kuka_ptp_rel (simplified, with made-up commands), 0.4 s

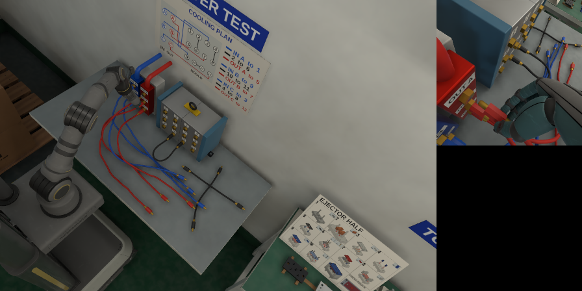R joints -3 38 25 81 142 -63 -40, 569 136 181, 30 38 -88, -3 -91 -40, 10, tips 13 28 105, 17 53 105, 3 49 106. Torso joints 575. Base. Camera -60 -570 1392, 50 19 -84, 61 -77 19

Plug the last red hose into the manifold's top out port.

PTP_REL {A1 0.54, A2 2.66, A3 0.72, A4 -4.22, A5 0.39, A6 -1.33, A7 -4.23}
GRIP(0.0)
